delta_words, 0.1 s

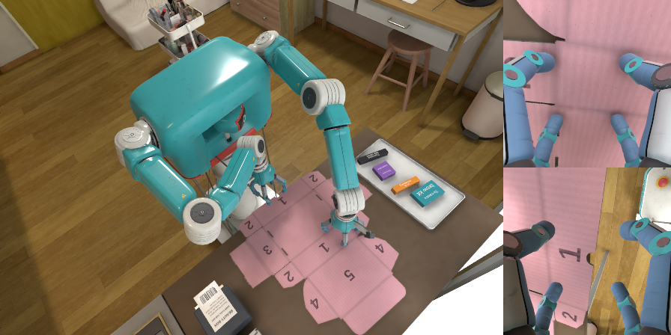R -67 933 515, 19 95 -24, 11 22 97, 80, tips 0 -47 123, 47 0 123, 0 47 123, -47 0 123. L 157 964 376, 1 100 0, -3 0 -100, 80, tips 0 47 123, 47 0 123, 0 -47 123, -45 0 122. Base. Camera 1739, -12 82 55, 99 14 0

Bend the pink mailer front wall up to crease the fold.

R left 1 tipaway 0 open 1t500500500i500500500m500500500r500500500 L left 11 down 7 away 12 ccw 2 open 1t500500500i500500500m500499501r497500501 B500500500
